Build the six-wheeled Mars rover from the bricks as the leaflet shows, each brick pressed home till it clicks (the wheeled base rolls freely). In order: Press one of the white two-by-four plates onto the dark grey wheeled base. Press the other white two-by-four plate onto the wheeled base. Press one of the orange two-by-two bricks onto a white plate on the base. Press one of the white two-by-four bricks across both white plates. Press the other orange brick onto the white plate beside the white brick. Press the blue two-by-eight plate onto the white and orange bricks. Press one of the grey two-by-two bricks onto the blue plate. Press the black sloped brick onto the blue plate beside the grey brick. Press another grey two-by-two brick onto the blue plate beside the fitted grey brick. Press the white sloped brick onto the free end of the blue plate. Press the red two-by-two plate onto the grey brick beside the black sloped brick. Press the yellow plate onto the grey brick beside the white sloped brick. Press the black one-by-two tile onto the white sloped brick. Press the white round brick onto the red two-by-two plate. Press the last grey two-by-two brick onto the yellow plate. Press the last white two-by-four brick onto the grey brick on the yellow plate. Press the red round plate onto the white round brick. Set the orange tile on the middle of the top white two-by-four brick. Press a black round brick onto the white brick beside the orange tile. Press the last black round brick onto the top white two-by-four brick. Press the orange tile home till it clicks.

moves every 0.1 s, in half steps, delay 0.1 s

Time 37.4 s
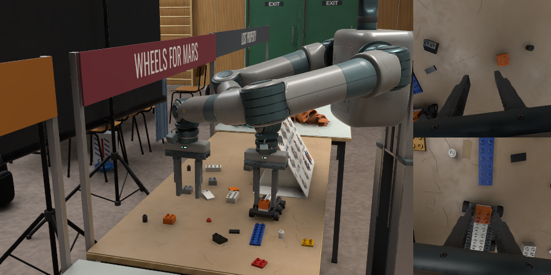C515 R544653583500600500407500536041e520570663 L484642576500600500407500536052e532557508

R495410521500506500500
R489390547500514500500
R479398584500524500500
R468422614502530498510
R461452636502536498500
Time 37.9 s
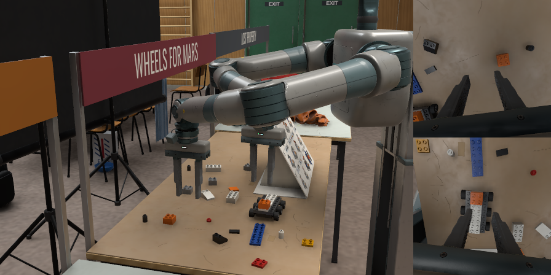C515 R541635591499600499410500545041e516559670 L484642576500600500407500536052e532557508

R457472645500540498500
R459488647500544500500
R459498647500546500500
R459506645502546500500
R459512645502548498500
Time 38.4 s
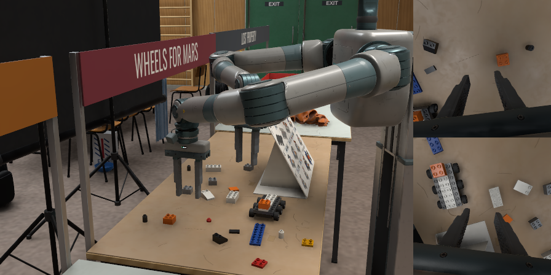C515 R532630621500600499428500569051e517554702 L484642576500600500407500536052e532557508

R459516645502550498500
R457520645502550500500
R457522645502550500500
R459526643502548500500
R459530643500548500500
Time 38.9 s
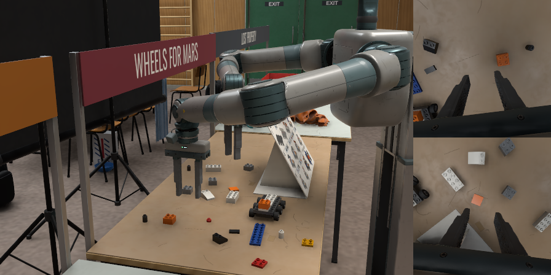C515 R522634652500600500457500590051e529556733 L484642576500600500407500536052e532557508

R457532643500546500500e581506604
R457536643502544500500e578500593
R458540641502540500500
R460550639502536502500
R461556634502534502500
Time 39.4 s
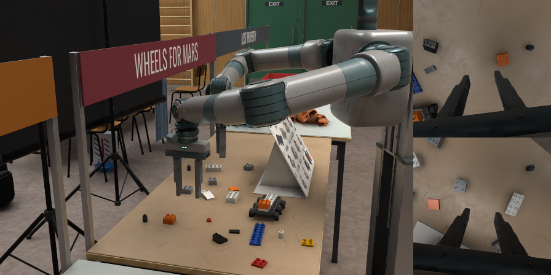C515 R512642682501600500488500599051e546556755 L484642576500600500407500536052e532557508

R469562608502526502500
R477558579502518500500
R487542543500510502500
hold
hold
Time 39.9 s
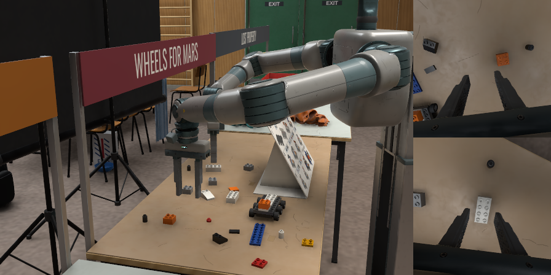C515 R506654700500600500504500600051e556560764 L484642576500600500407500536052e532557508

R502498500
R502498500502500500500
hold
hold
R500514498
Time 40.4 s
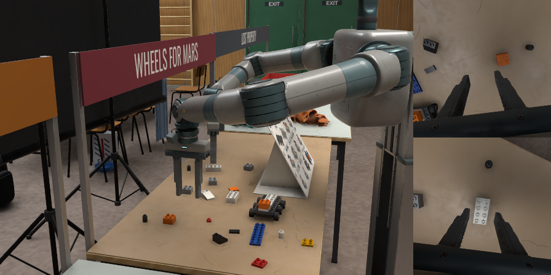C515 R506654701500600500504500600051e557561764 L484642576500600500407500536052e532557508

R501532496e488508486
R503546496e488516484
R503546496e492520487
R502532498
hold
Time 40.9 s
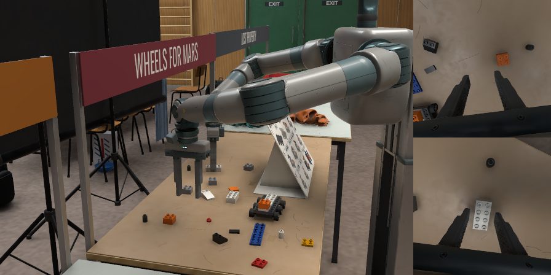C515 R506662700500600500504500600051e556563763 L484642576500600500407500536052e532556508

hold
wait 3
R502498498
R501498496
hold
hold
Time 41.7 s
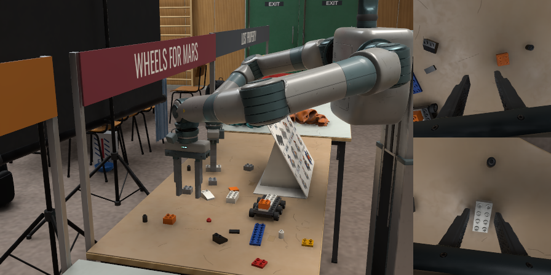C515 R506663700500600500504500600051e556564762 L484642576500600500407500536052e532556508

hold
R502498498500500500460
R502498498500500500460
R502498498500500500466
hold
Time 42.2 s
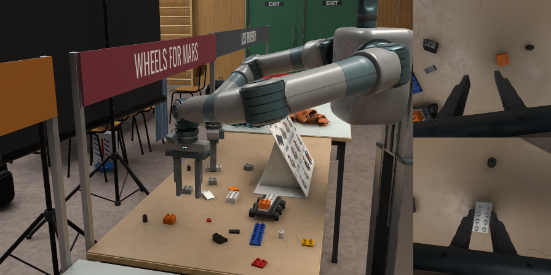C515 R506663700500600500504500600030e555564762 L484642576500600500407500536052e532556508

R502494498
R499474494500498500500
R495450481500494500500
R485432443500486500500
R474426405500478500500
R471432372500470500500
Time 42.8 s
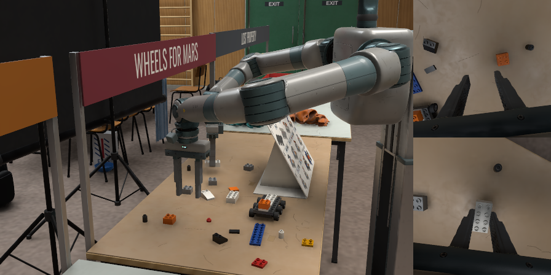C515 R505655695500600500499500600030e554562761 L484642576500600500407500536052e532556508

R476442359500464500500
R487452350500460500500e409488397
R497458350500456500500e413484393
R509462350500454500500e420490388
R519466351500452500500e429492388
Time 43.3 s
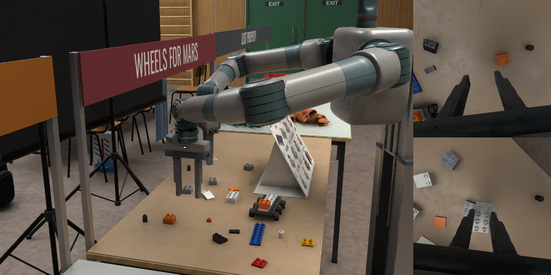C515 R501644665500600500472500596030e536559743 L484642576500600500407500536052e532556508

R531468353498450500500
R541472355498448500500
R555476359498448500500
R564478362500450500500
R575480368500450500500
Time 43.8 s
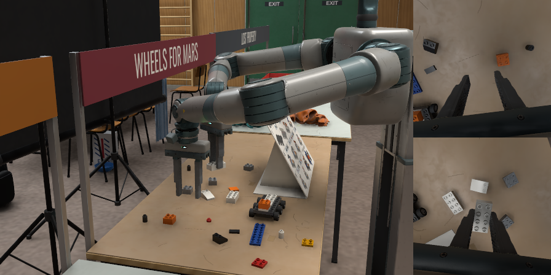C515 R508639634500600500439500579030e523557719 L484642576500600500407500536052e532556508

R585484374500452500500
R596488379498454500500
R605492387498456500500
R614498394498458500500
R620508403500462500500
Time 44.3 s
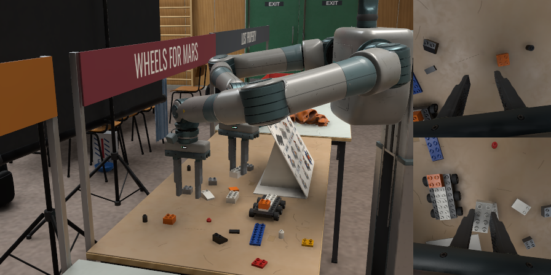C515 R527636608500600500416500554030e517557694 L484642576500600500407500536052e532556508

R616524421500470500500
R601538439498476500500
R568544464498486500500
R535540483498492500500
R513526496
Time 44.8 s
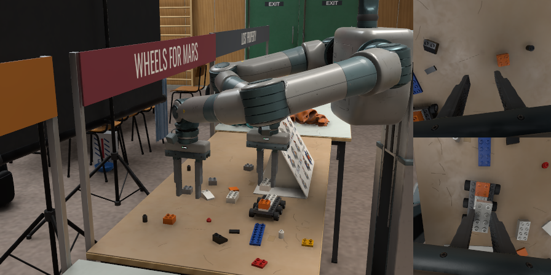C515 R548642594500600500407500537030e517563673 L484642576500600500407500536052e532556508

R504514501
hold
hold
hold
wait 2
R501498504
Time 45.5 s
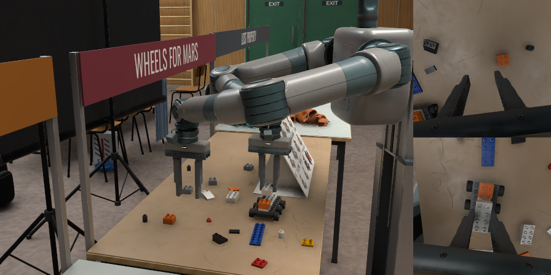C515 R548645594500600500407500537030e518566672 L484642576500600500407500536052e532556508

hold
R501498504
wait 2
R502510502
R502522500
R502536498
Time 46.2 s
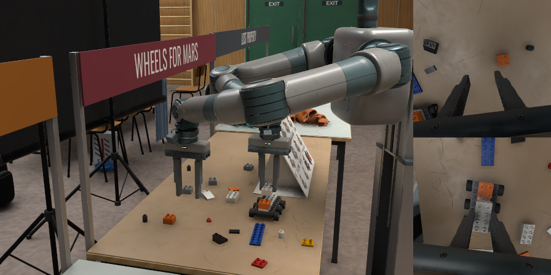C515 R548646594500600500407500537030e518566672 L484642576500600500407500536052e532556508

R501540494
R501534496
R500524498
R498510502
R497500504
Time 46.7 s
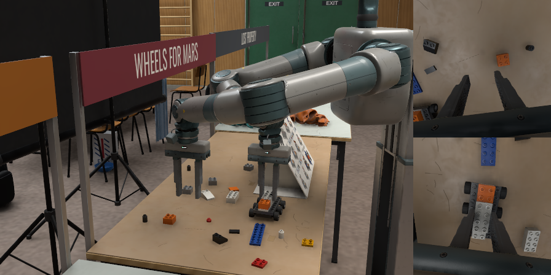C515 R548653593500600500407500537030e519570671 L484642576500600500407500536052e532556508

hold
R497502504
R500510502
R502520502
R502526502
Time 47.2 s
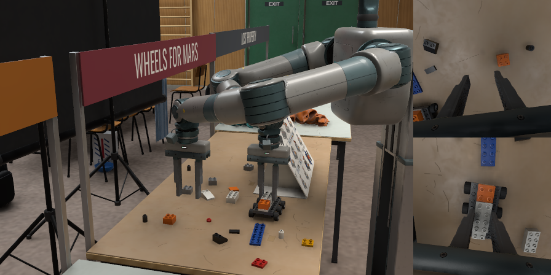C515 R548653593500600499407500536030e519570672 L484642576500600500407500536052e532556508

R503530505
hold
hold
hold
hold
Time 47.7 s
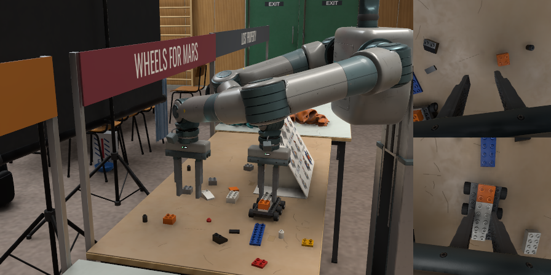C515 R548654593499600499407500536031e519571671 L484642576500600500407500536052e532556508

hold
R503512505
R503502505502500498512
R503500505
hold
R504492503
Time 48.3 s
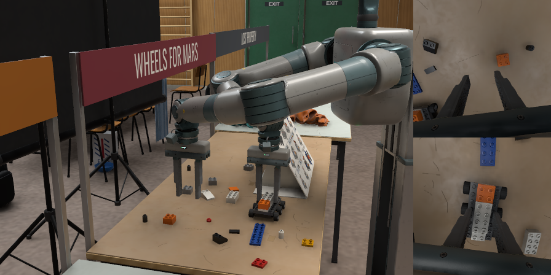C515 R548654593500600500407500536042e519571671 L484642576500600500407500536052e532556508

R504488503 L502498502
R502468502 L490508502
R499442504500502500500 L471524504500496500500
R487406518500512500500 L444538507500492500500
R471384540500522500500 L428548509500490500500
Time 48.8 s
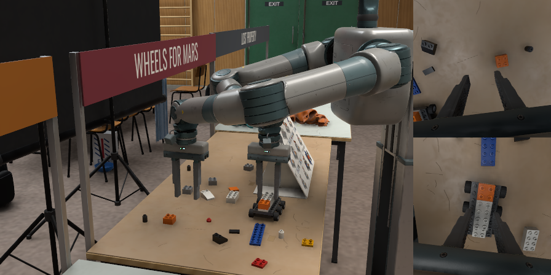C515 R548650593500600500407500537042e519568671 L482644576500600500407500536052e532557509

R450392573500532500500 L432550510500490502500
R435416603500540500509 L446546506500492502500
R432450627500548500500 L471532504
R434474639500552500500 L488516502
R443492645502554500500
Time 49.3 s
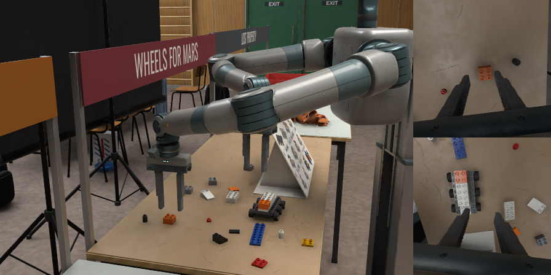C515 R537631608500600499418500557051e516555690 L470653577501600500405501530052e528563519

R448504648502556500500
R460512650502558500500
R468520653500558500500
R480526655500556500500
R490530656502552500500
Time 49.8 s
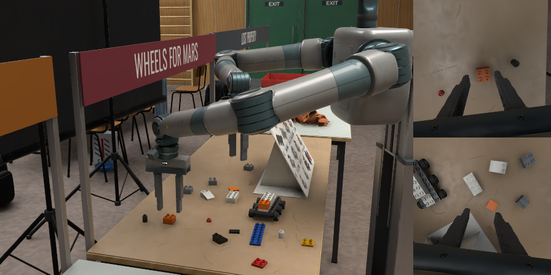C515 R526631639500600500448500585051e525555724 L469654577500600500405500530052e528564519

R500534658502548500500
R508538653502544500500e599506629
R516540632502534500500
R516536602502524500500
R513524561
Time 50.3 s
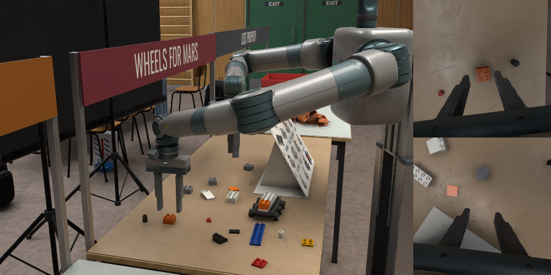C515 R525639671500600500480500598051e544557753 L469654577500600500405500530052e528564519

R508512530500506500500
hold
hold
R502498498
hold
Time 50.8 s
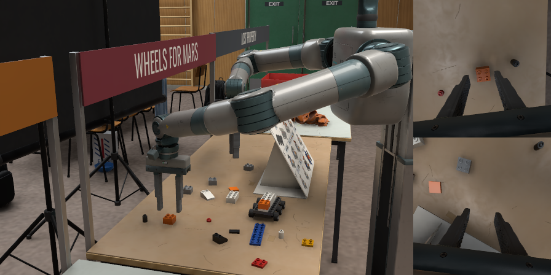C515 R526642679500600500485500599051e550558759 L469654577500600500405500530052e528564519

hold
hold
R501498496
hold
R503498496
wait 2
R502498498 L500514500500502500500
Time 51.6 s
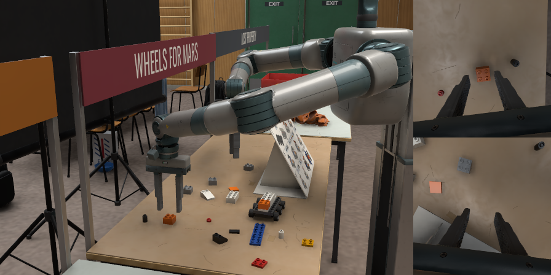C515 R527642679500600500485500599051e550558759 L469654577500600500405500530052e528564519

L498532500500504500500
L500546500
L500546500e499524520
L502532500
hold
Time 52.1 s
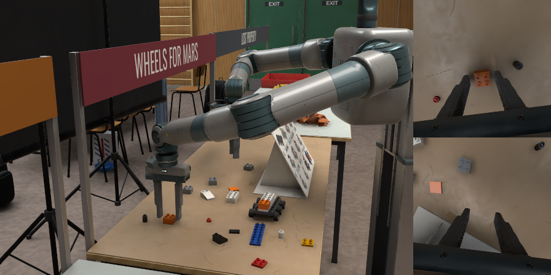C515 R526642679500600500485500599051e550558759 L468662577500600500405500531052e528568521

hold
hold
hold
L502498500500500500460
L502498500500500500460
L502498500500500500466
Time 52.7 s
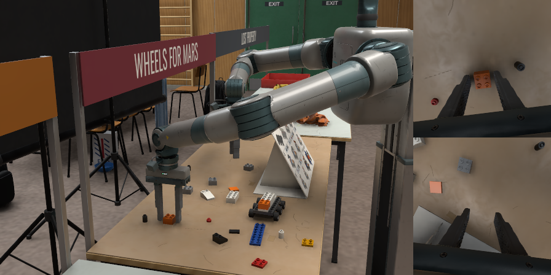C515 R527642679500600500485500599051e550558759 L469663577500600500405500531034e528568522

hold
L504484499
L508462499
L531438507
L570424519500502500500
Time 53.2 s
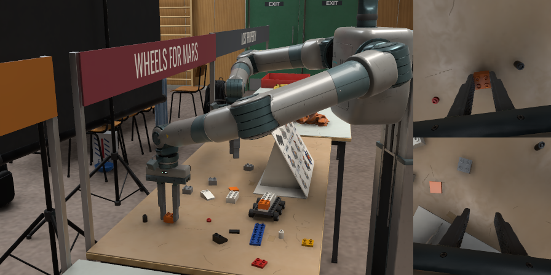C515 R526642679500600500485500599051e550558759 L469661577500600500405500531031e528567521

L604424533e511456453
L630436539
L641450540500502498500
L649462544500504498500
L651470544
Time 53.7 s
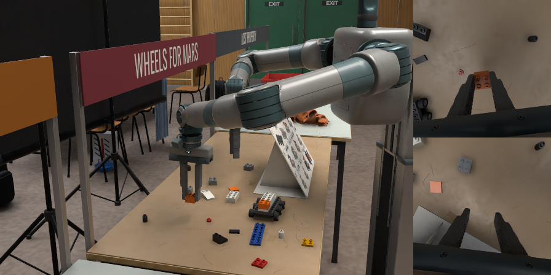C515 R527642679500600500485500599051e550558759 L489647584499600500405499532031e531559512

L651476544500504498500
L653480544e496504510
L653484544e491506521
L653486546499504496500
L653490546
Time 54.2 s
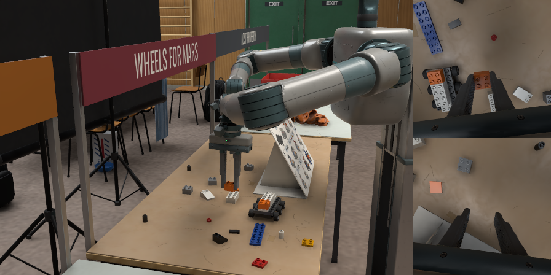C515 R527642679500600500485500599051e550558759 L520642594498600500406498534031e532559511

L647496543
L637504540500502498500
L607516531
L564526518
L529526507
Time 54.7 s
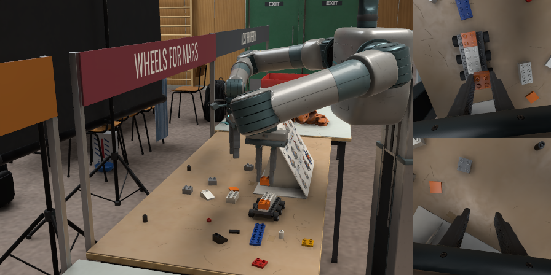C515 R527642679500600500485500599051e550558759 L549642603499600500407499536031e528566521

hold
L504506499
hold
hold
L502512500
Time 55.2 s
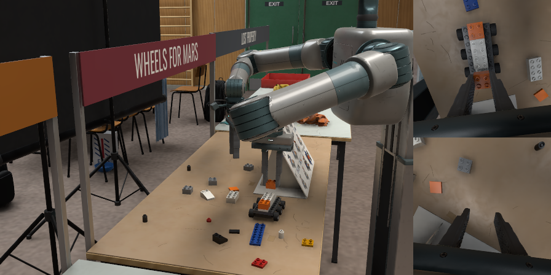C515 R526642679500600500485500599051e550558759 L552645604500600500407500536031e528569523

L502524498
L501538496
L499542492
L499536494
L501524494
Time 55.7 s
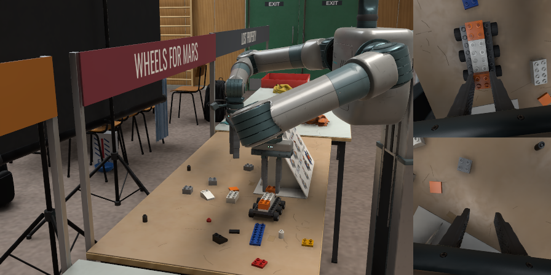C515 R527642679500600500485500599051e550558759 L552651603500600500407500536031e529573523

L498508498
L494504499
hold
L496504499
L500508500
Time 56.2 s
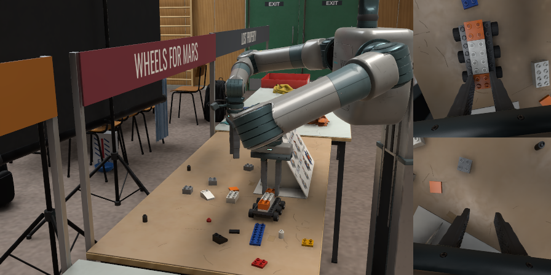C515 R527642679500600500485500599051e550558759 L551653603501600500407501536031e530574522

L502516498
L502520498
L502518498
hold
hold
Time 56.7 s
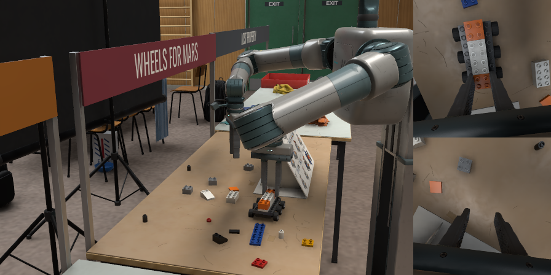C515 R527642679500600500485500599051e550558759 L552653603500600500407500536030e530575522

L501518496
hold
hold
hold
L501510496
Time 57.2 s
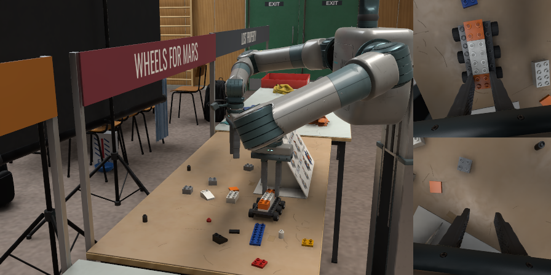C515 R527642679500600500485500599051e550558759 L552653603500600500407500537030e530575522

L501502496500498500511
L503500496
L502500498
hold
L502490500
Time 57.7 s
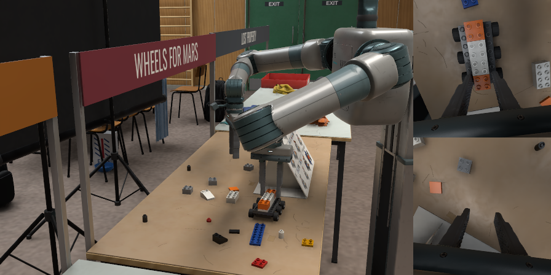C515 R526642679500600500485500599051e550558759 L551654603500600500407500536041e530575522

L502470498
L499444494
L491418466500498500500
L480408432500496500500
L466430393500494500500
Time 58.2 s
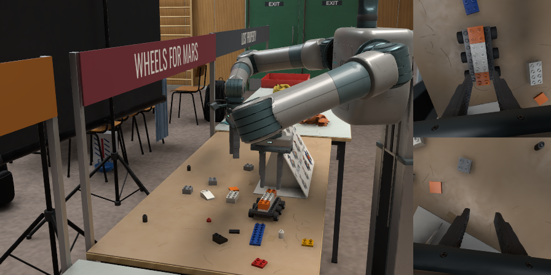C515 R526642679500600500485500599051e550558759 L550644600500600500406500535041e529570520

L458464366500490500504e574440350
L455500349500490500500e598456341
L452524345500488500500
L453548351500490500500
L455562361498490500500
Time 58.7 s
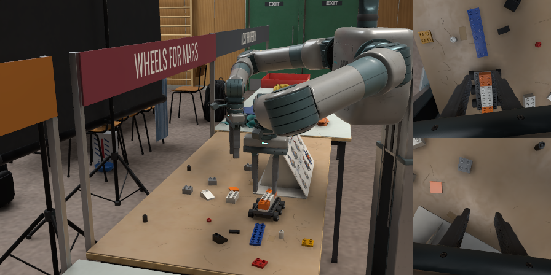C515 R527642678500600500485500599051e550558759 L541640572500600501404500529045e545558491

L468574392498492502500
L479572426498494502500
L490552462
hold
hold
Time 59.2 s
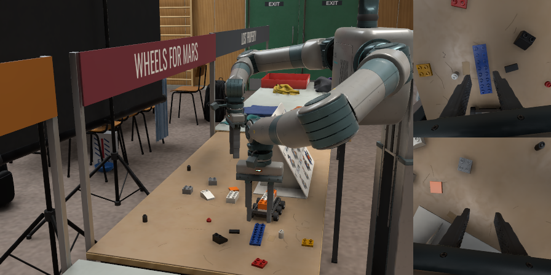C515 R527642678500600500485500599051e550558759 L536654554500600500403500524045e561561477

hold
hold
L500514500
L498532500
L498544500
L500544502
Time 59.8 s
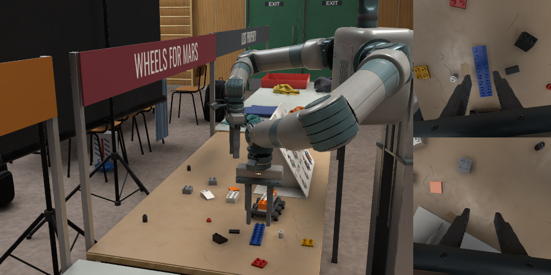C515 R527642678500600500485500599051e550558759 L535656553500600500403500524045e561562477

L502530502
hold
L502504500
hold
hold
